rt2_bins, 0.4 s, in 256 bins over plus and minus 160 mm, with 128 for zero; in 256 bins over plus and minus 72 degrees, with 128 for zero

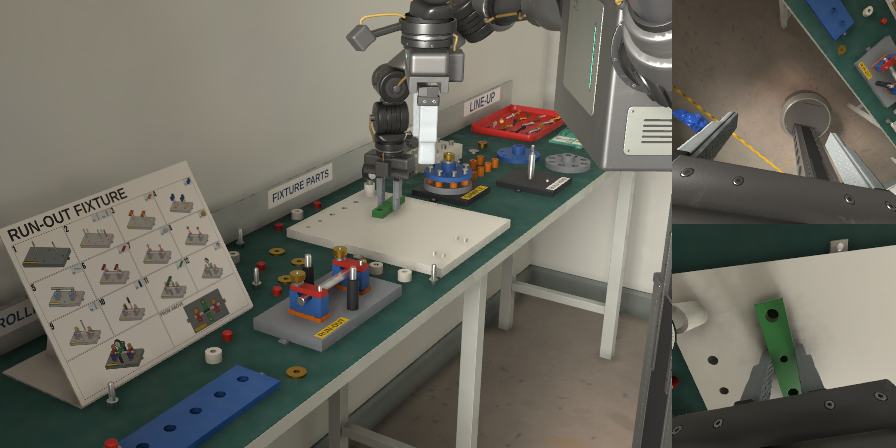R 407 -595 15, 0 0 -100, -90 44 0, 27. L 400 330 442, 0 0 -100, 0 -100 0, 110. Base. Camera 486 1482 781, 2 -93 -37, -100 -2 0

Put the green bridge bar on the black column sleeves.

0 133 150 151 128 128 134 255 128 128 128 128 128 128 0 128 128 128
